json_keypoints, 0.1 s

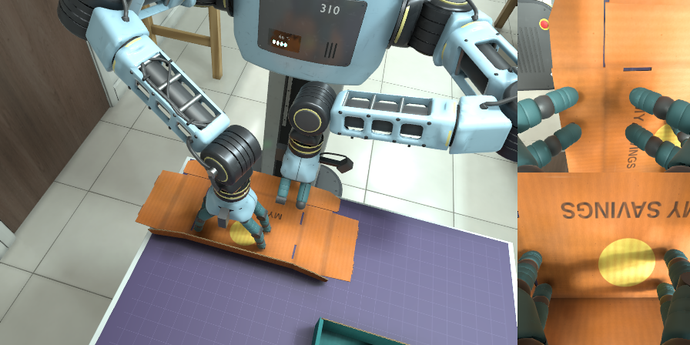R 457 -42 22, -1 0 -100, -1 100 0, 112, tips 18 -65 132, 19 64 132, -19 63 132, -19 -62 132. L 351 54 25, 10 0 -99, 99 1 10, 39, tips 19 27 112, 19 -28 112, -19 -28 112, -19 27 112. Base. Camera 787 74 677, -58 -13 -81, -28 96 5
{"right": {"points": [458.1, -41.5, 142.0, 457.7, -107.8, 22.2, 456.7, 23.9, 21.7], "thumb": [18.5, -64.7, 131.7], "index": [18.6, 63.9, 132.3], "middle": [-18.6, 63.2, 132.1], "ring": [-18.6, -62.3, 132.4]}, "left": {"points": [338.7, 54.2, 144.3, 380.3, 54.7, 28.0, 321.8, 54.1, 21.9], "thumb": [18.6, 27.5, 111.7], "index": [18.6, -27.5, 111.8], "middle": [-18.6, -27.5, 111.8], "ring": [-18.6, 27.3, 111.7]}, "base": [0.0, 0.0, 0.000]}

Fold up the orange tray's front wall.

{"right": {"points": [477.1, -35.2, 141.3, 477.4, -101.1, 21.4, 476.4, 30.6, 21.3], "thumb": [18.5, -65.1, 131.8], "index": [18.6, 66.2, 131.3], "middle": [-18.6, 66.2, 131.1], "ring": [-18.6, -66.3, 131.4]}, "left": {"points": [337.0, 54.0, 131.8, 378.7, 54.4, 15.5, 320.2, 53.8, 9.4], "thumb": [18.5, 27.3, 111.8], "index": [18.6, -28.1, 111.8], "middle": [-18.6, -28.1, 111.8], "ring": [-18.6, 27.6, 111.8]}, "base": [-0.3, 0.2, 0.000]}
